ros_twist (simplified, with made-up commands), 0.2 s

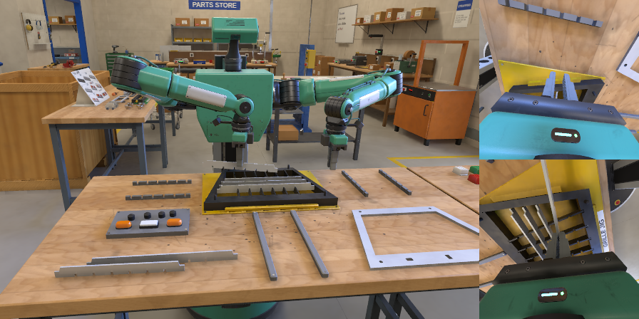R 400 -3 88, 0 -2 -100, -97 23 -1, 3. L 450 323 88, 0 0 -100, 100 0 0, 16. Base. Camera 1516 -127 509, -93 10 -34, 11 99 1

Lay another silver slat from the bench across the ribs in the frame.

right_twist: {linear: {x: -0.078, y: 0.209, z: -0.007}, angular: {x: -0.03, y: 0.00, z: 0.56}}
right_gripper: {position: 0.000}
left_twist: {linear: {x: 0.000, y: 0.000, z: 0.000}, angular: {x: 0.00, y: 0.00, z: 0.00}}
left_gripper: {position: 0.016}
cmd_vel: {linear: {x: 0.000, y: 0.000}, angular: {z: 0.00}}
